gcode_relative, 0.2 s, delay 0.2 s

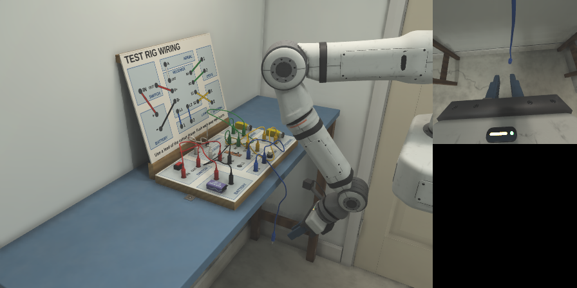R 392 70 664, 61 0 -79, 1 -100 0, 22. Base. Camera 138 908 1346, 48 -77 -43, -85 -53 0

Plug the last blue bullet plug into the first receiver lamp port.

G91 G1 X18.5 Y-6.6 Z-22.7 A0.1 B-4.3 C0.0 S22.1
